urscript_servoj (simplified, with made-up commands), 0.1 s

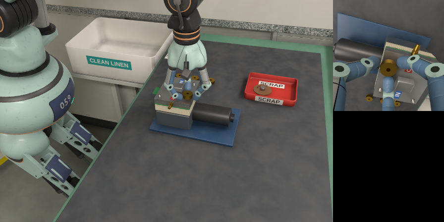R joints 9 25 99 2 47 -169, 483 -76 136, 0 0 -100, -93 36 0, 30, tips 0 -24 147, 20 12 147, -20 11 147. Torso joints 258. Base. Camera 595 -674 603, -21 73 -66, 97 23 -6
servoj([0.1540, 0.4324, 1.7316, 0.0339, 0.8233, -2.9515])
rq_move(200)
set_thumb([0.000, -0.024, 0.147])
set_index([0.020, 0.012, 0.147])
set_middle([-0.020, 0.011, 0.147])
set_torso([0.258])
set_base([0.000, 0.000, 0.0000])

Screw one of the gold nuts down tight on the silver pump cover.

servoj([0.1539, 0.4316, 1.7300, 0.0340, 0.8259, -2.9512])
rq_move(210)
set_thumb([0.000, -0.019, 0.147])
set_index([0.016, 0.010, 0.147])
set_middle([-0.016, 0.009, 0.147])
